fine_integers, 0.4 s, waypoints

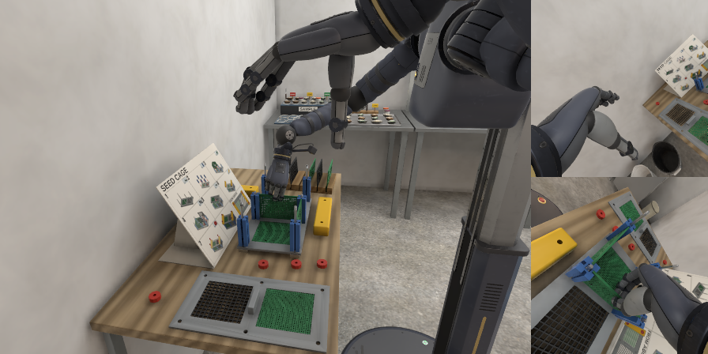R 507 -164 113, 22 -18 -96, -8 98 -20, 0, tips 16 40 124, 21 54 122, 4 52 120, -10 40 66, -22 39 60. L 360 470 551, 29 -9 -95, -91 27 -30, 96, tips 15 12 123, 21 -106 124, 4 -106 125, -13 -107 122, -28 -104 102. Base. Camera 305 863 647, 22 -89 -40, -97 -22 -3
50736,-16352,11327,-1558,29143,-2879,0,1633,3953,12388,2081,5397,12236,411,5224,12045,-994,4006,6613,-2171,3904,5953,35969,47020,55105,-17534,23573,-3698,9600,1505,1202,12308,2110,-10568,12423,395,-10622,12529,-1255,-10687,12155,-2816,-10439,10221,0,0,0

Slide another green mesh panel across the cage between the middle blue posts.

50765,-16339,10849,-1551,29069,-2865,0,1799,5508,11790,2067,4655,11916,462,4600,11680,-1021,4014,6653,-2140,3908,5987,35978,46980,55137,-17532,23572,-3699,9600,1503,1197,12309,2112,-10565,12424,395,-10618,12530,-1257,-10691,12154,-2817,-10436,10223,17,-1,3
